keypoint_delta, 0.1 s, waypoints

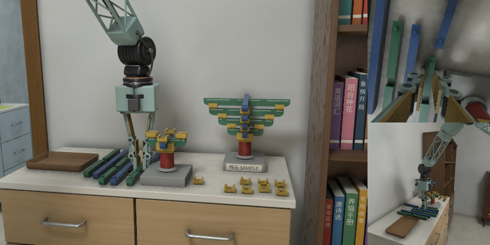R -136 344 1124, 1 100 0, 99 -1 -15, 15. Camera 378, 0 19 98, 100 1 0

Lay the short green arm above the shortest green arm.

R500500500515500497485500501
